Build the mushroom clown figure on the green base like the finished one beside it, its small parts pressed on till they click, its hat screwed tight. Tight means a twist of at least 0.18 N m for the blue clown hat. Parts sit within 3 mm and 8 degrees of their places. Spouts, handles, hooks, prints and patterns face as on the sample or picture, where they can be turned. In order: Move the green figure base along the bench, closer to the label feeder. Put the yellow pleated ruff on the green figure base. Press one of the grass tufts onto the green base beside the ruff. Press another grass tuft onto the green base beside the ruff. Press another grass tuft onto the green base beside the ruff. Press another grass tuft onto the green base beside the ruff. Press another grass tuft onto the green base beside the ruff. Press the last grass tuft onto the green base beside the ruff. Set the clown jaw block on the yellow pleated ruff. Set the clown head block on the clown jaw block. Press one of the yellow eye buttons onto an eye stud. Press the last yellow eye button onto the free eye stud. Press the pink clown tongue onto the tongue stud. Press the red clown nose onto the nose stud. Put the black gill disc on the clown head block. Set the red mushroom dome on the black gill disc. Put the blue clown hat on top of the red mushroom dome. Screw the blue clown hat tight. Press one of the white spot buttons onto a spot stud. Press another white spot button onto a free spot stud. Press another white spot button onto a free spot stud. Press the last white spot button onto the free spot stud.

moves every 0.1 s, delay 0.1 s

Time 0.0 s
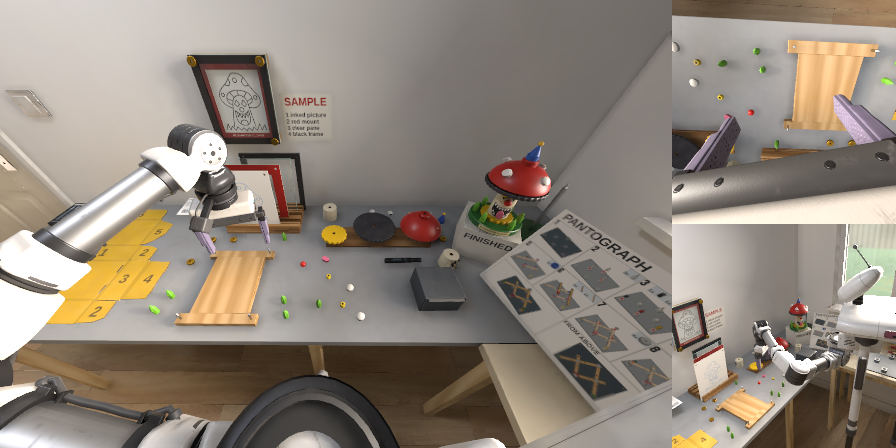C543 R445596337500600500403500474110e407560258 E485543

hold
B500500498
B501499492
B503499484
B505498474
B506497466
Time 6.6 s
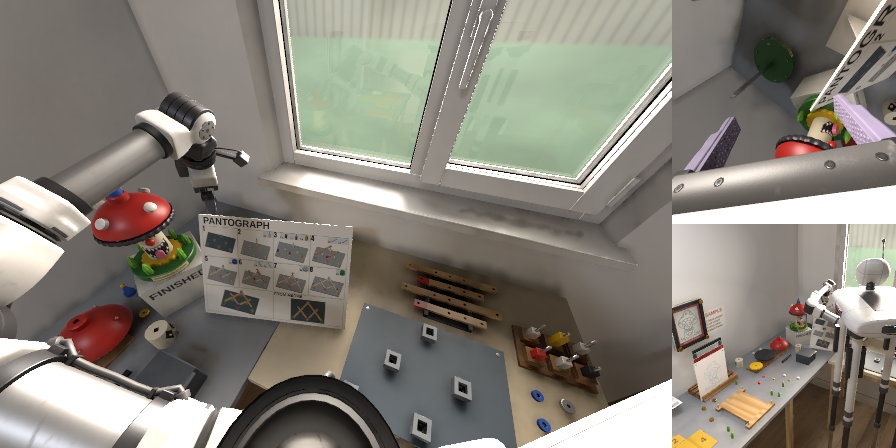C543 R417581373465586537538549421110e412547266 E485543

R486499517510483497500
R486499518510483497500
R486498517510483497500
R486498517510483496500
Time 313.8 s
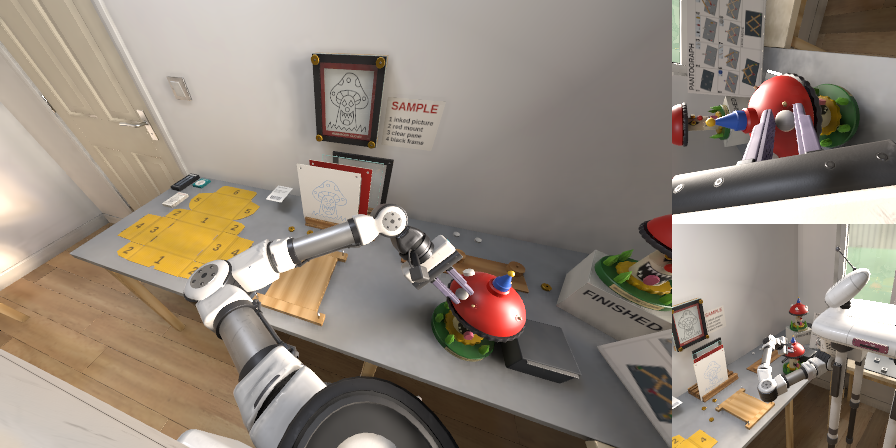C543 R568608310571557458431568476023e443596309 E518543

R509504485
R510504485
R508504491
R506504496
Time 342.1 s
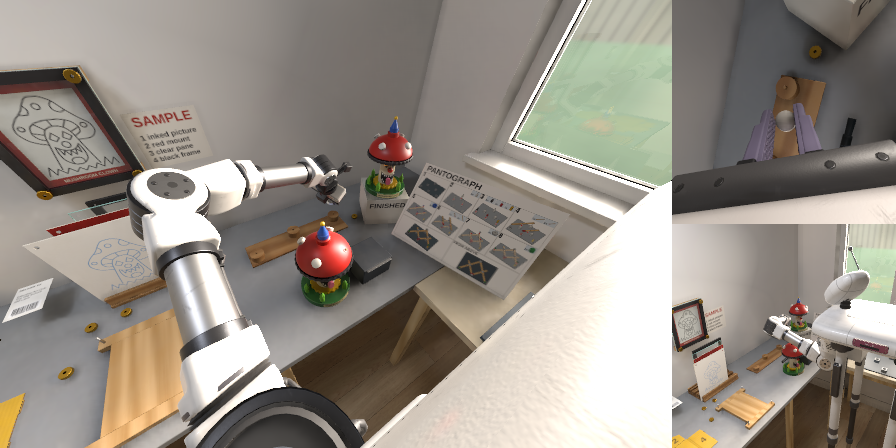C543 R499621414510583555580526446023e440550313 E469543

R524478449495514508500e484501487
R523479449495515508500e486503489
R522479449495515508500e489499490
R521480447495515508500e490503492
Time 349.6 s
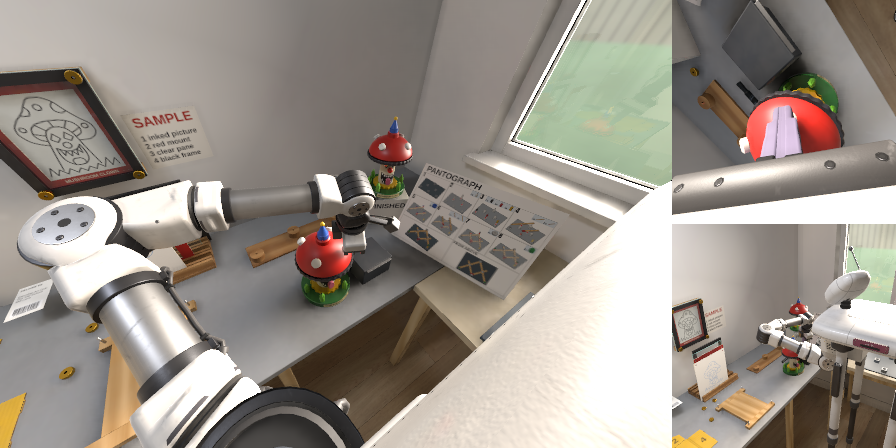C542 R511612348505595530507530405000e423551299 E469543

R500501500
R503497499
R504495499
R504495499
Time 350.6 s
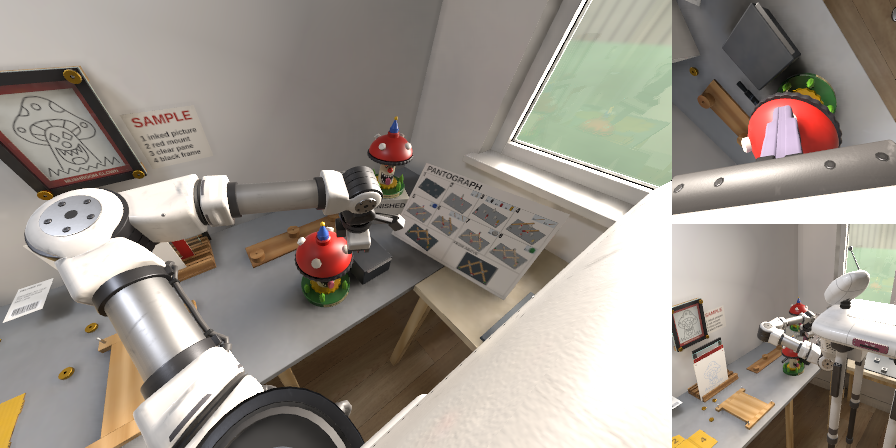C543 R512610347503596529507529405000e426549300 E469543

hold
hold
hold
hold
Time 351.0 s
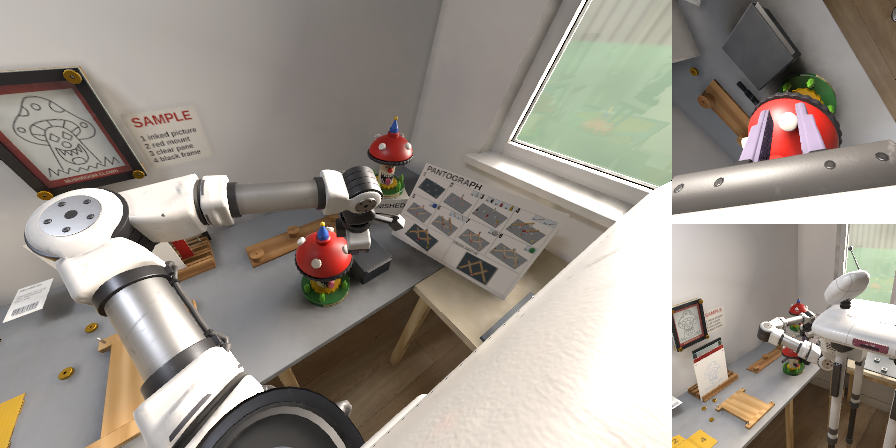C543 R512610347503596529507529405033e426549300 E469543

hold
R497504501
R495507501
R493509502
R494507502
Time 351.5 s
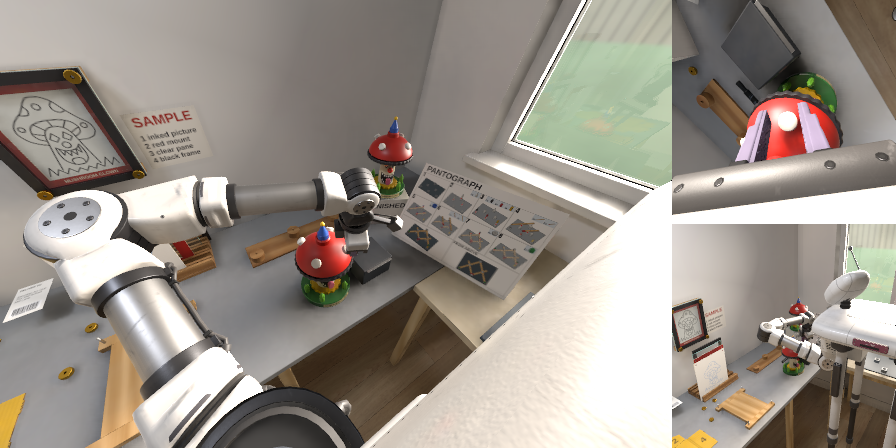C543 R511611348503596529507529405033e425549299 E469543

R496505501
hold
hold
hold
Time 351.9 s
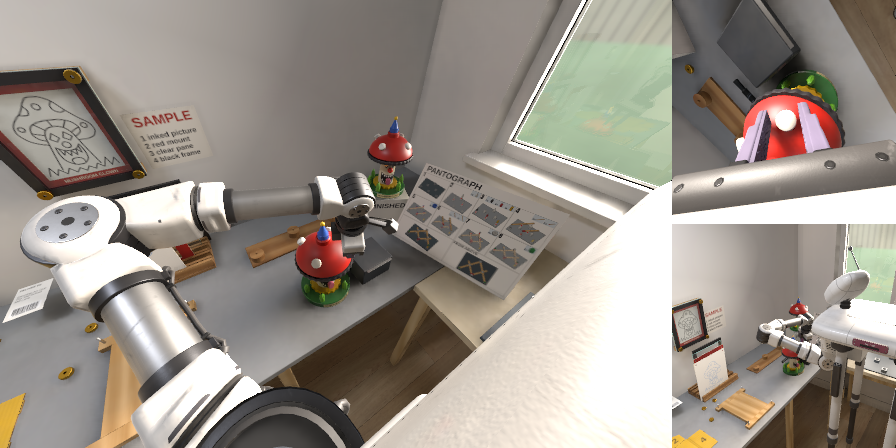C543 R510613348503596529507529405033e424551299 E469543

R500500500500500500467
hold
hold
hold
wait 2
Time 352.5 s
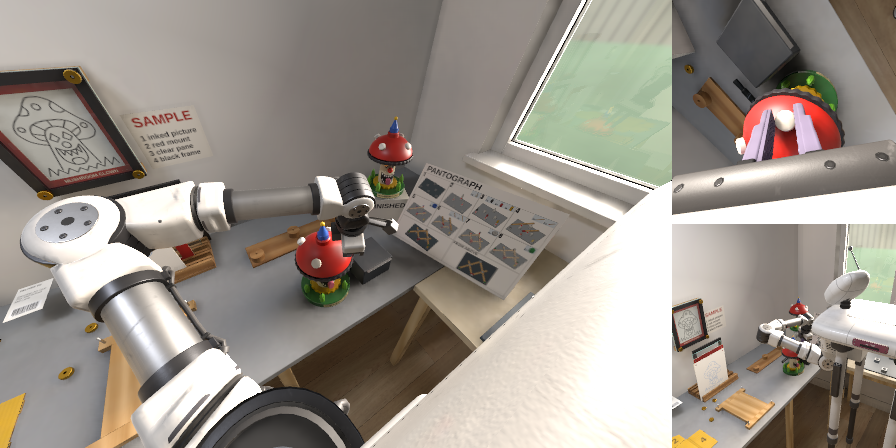C543 R510613348503596529507529405023e424551299 E469543

hold
hold
R501499500
R501498500
hold
hold
R501498500500500500510
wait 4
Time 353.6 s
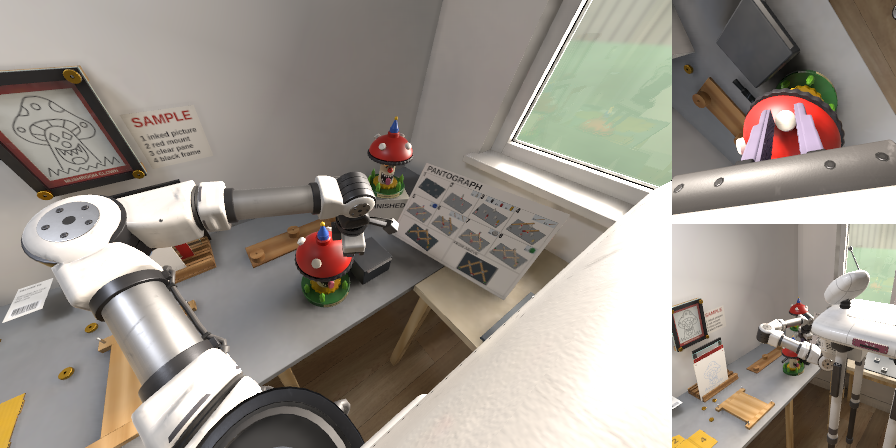C543 R510613348503596529507529404025e424550299 E469543

hold
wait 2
R501489497
R502479494
R502472492499498499500
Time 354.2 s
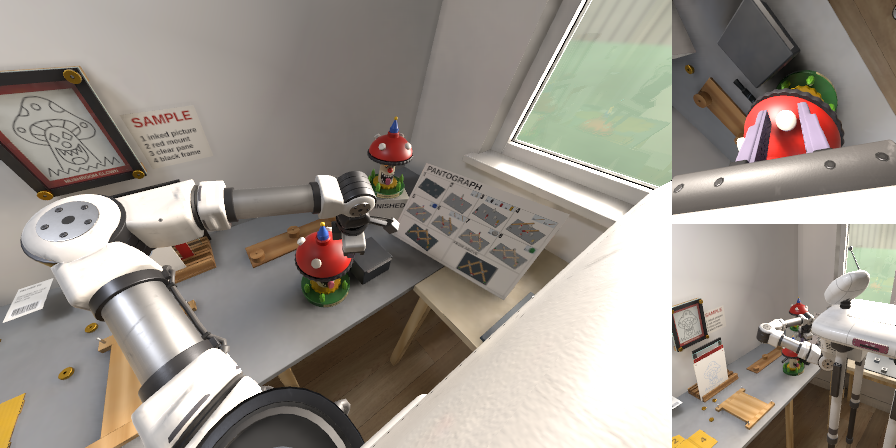C543 R510612348503596529507529405033e424550299 E469543

R501473494497494498500
R498479501494489496500
R495487509492485495500
R493494516490484494500
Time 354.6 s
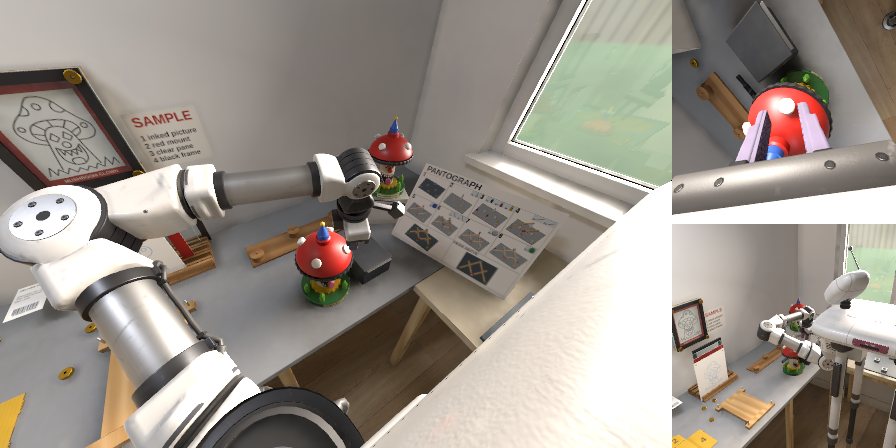C543 R510602346503597526515525404033e425545297 E469543

R491498520490483494500
R491501523490483494500
R490504524491483494500
R489506525491483494500
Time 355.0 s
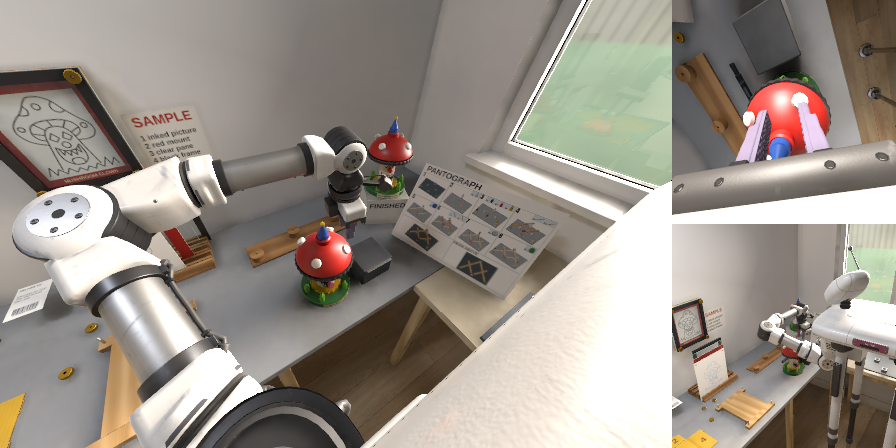C543 R507600353507599513538510408033e426547299 E469543

R488507526491483494500
R489508526491483494500
R490509525491483494500
R490509523491483494500
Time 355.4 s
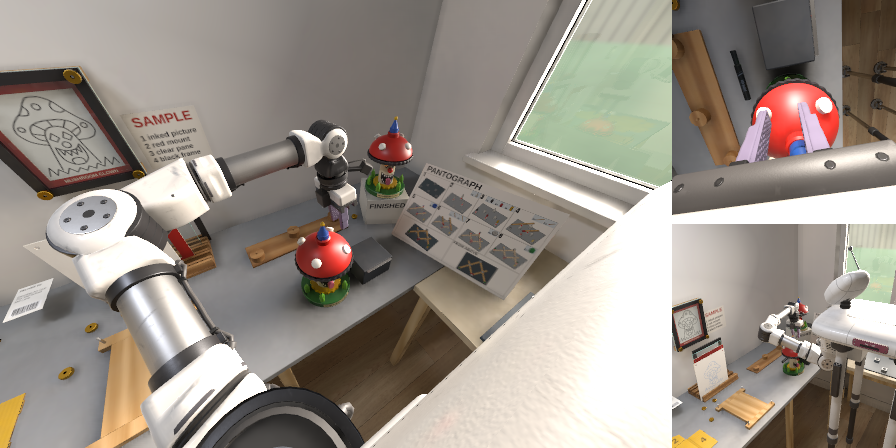C543 R503603363513599502559494419033e427551303 E469543

R490511520491483495500
R492511516491484495500
R493511511492485495500
R495509505494488496500
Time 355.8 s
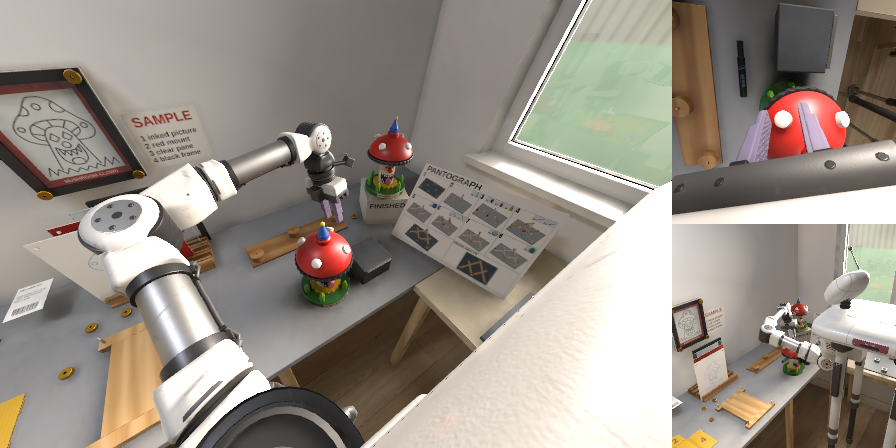C543 R499607372521598493575479437033e429556307 E469543

R497507500496491497500
R499504498498495498500
R500501499
hold
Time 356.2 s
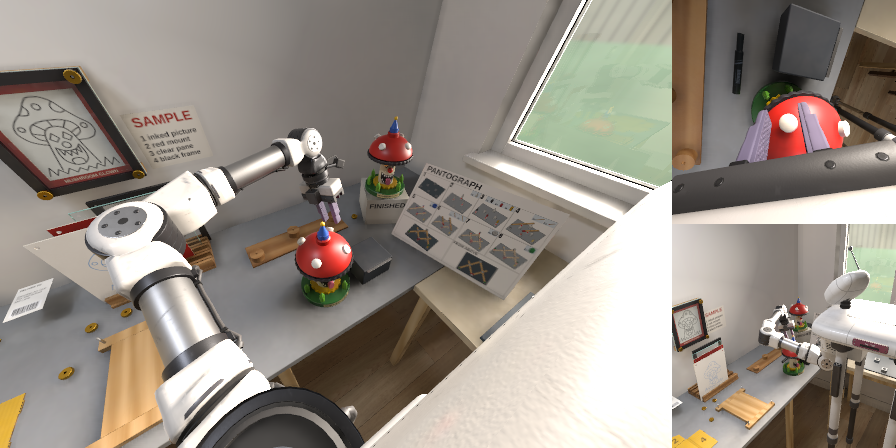C543 R498609373526596490581472449033e428559307 E469543

hold
hold
R499504496
R498508493
R498510491
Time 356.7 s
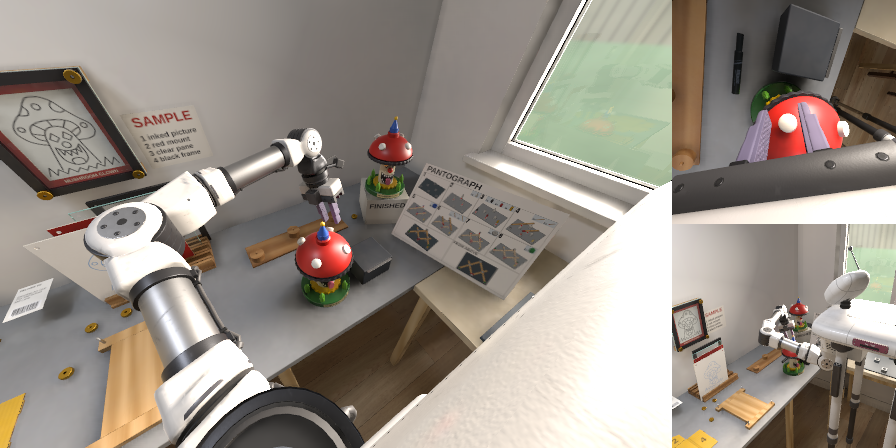C543 R498609373527596490581472449033e428559306 E469543

R498508493
hold
R500502499
hold
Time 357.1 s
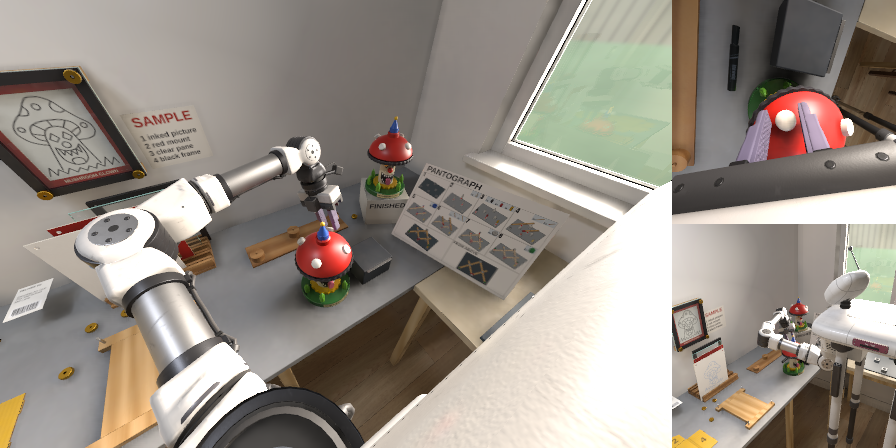C543 R497613369527596490581472449033e425560304 E469543

hold
hold
R500500500500500500467
hold
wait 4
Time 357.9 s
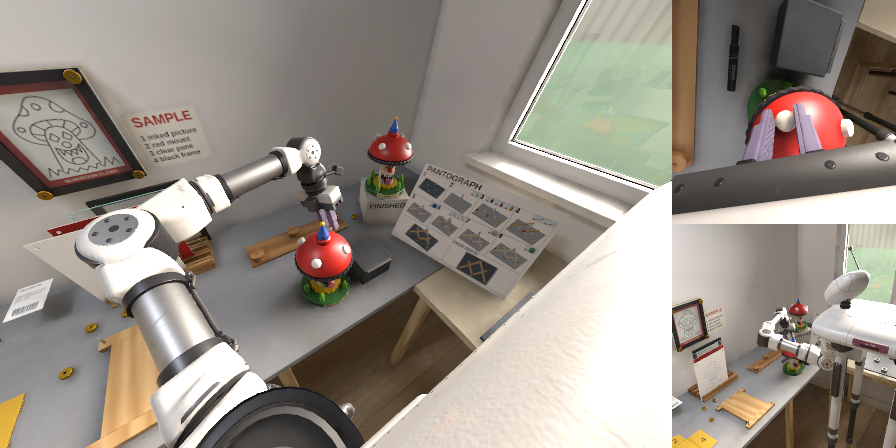C543 R497613369527596490581472449023e425561304 E469543

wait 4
R500498501
hold
R500497502
hold
R500497502500500500500
hold
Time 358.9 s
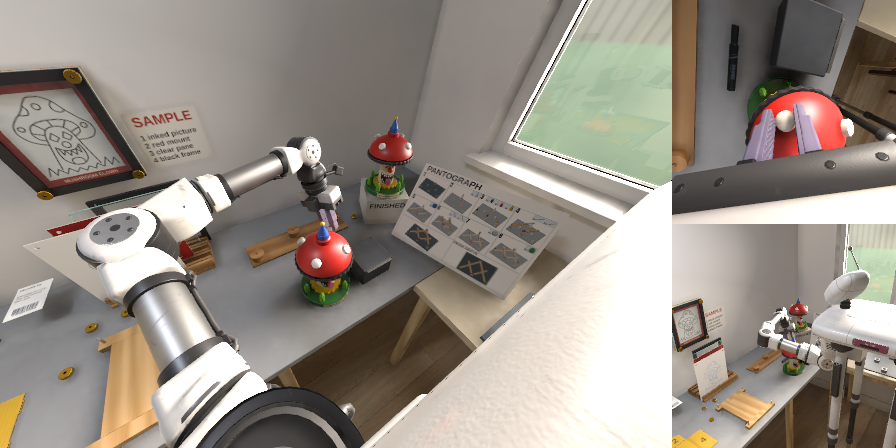C543 R497613369527596490581472449023e426560305 E469543

hold
R500497502501500500510
hold
hold
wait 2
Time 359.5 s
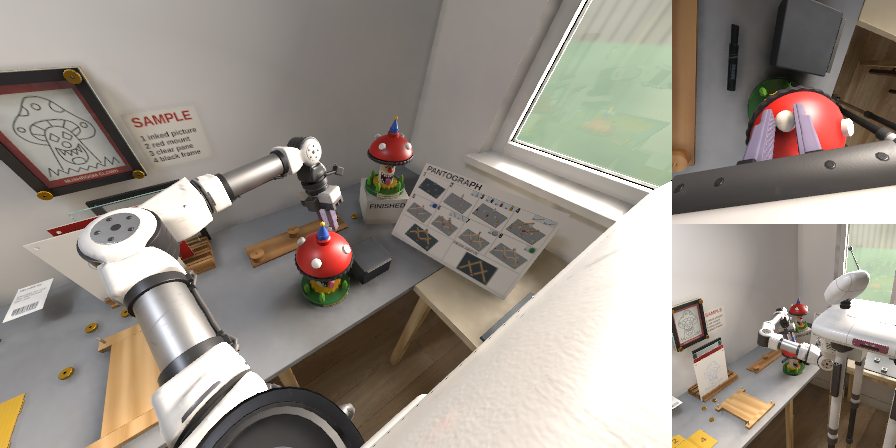C543 R497613369526596489581472449023e426560305 E469543

hold
hold
hold
R498491501500500500527
R496481503
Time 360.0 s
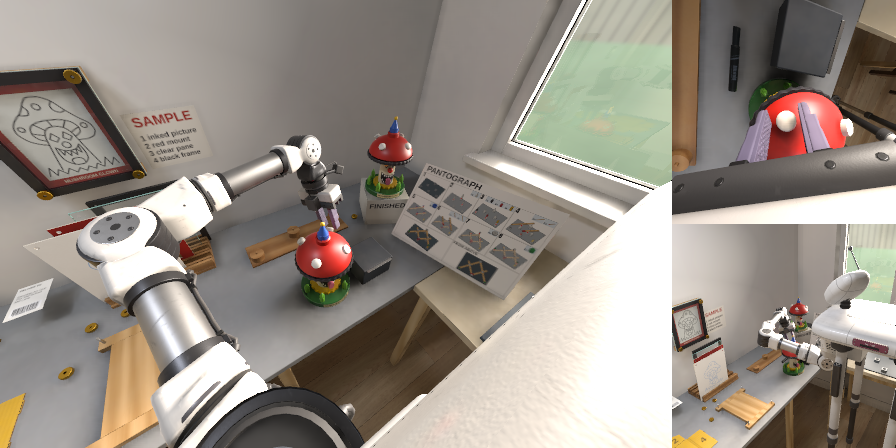C543 R497612370527596490581472449033e426560305 E469543

R494472507
R494470511
R497472521
R500477529
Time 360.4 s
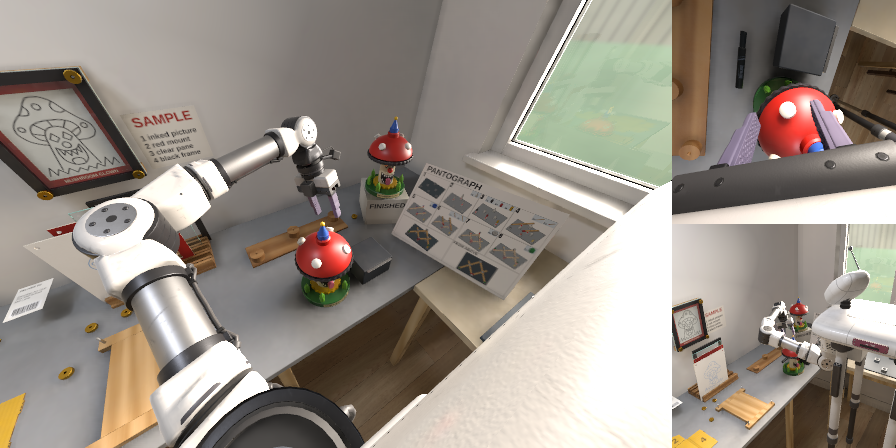C543 R495602373527596490581472449060e428556305 E469543

R502485529
R502491522
R501496512500499500500
hold
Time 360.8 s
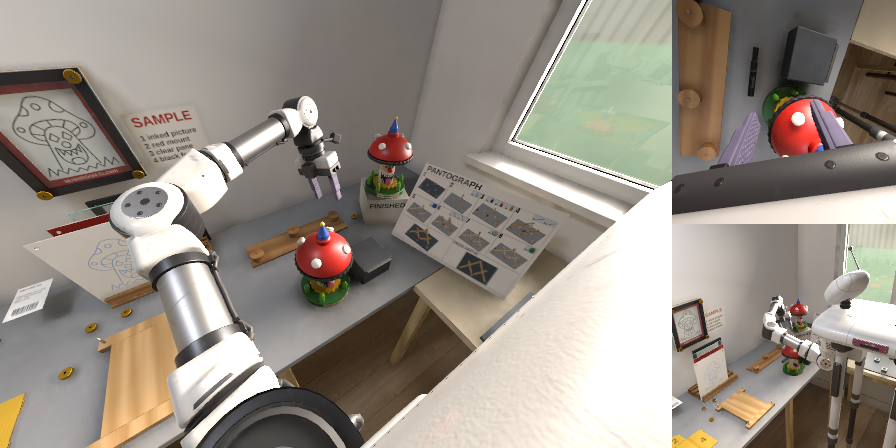C543 R496596384527596490581472449060e436554312 E469543

R500500501
hold
hold
hold
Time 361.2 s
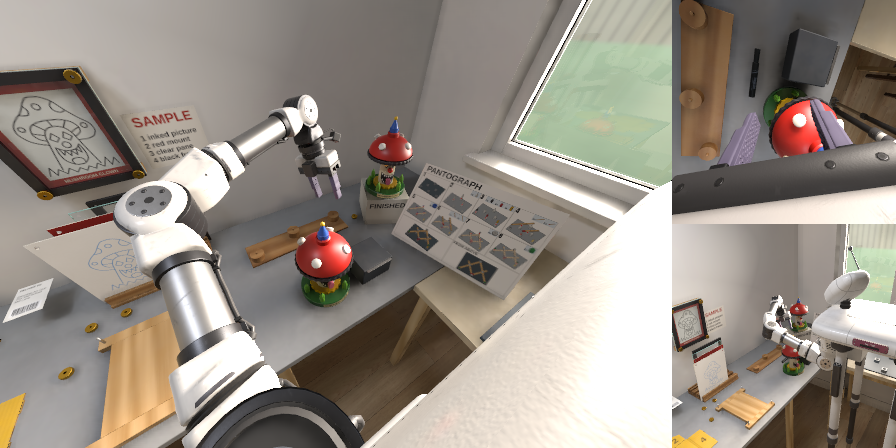C543 R496596384527596490582472450060e437554312 E469543

hold
hold
hold
hold
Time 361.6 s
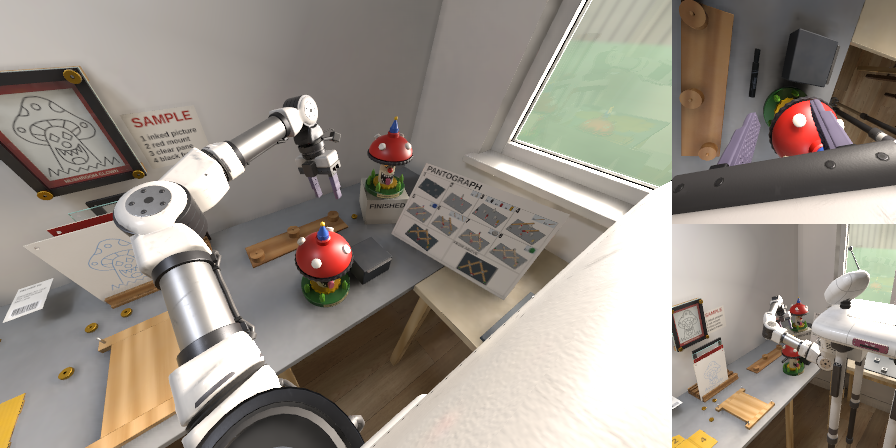C543 R496596384527596490582472450060e436554312 E469543

done
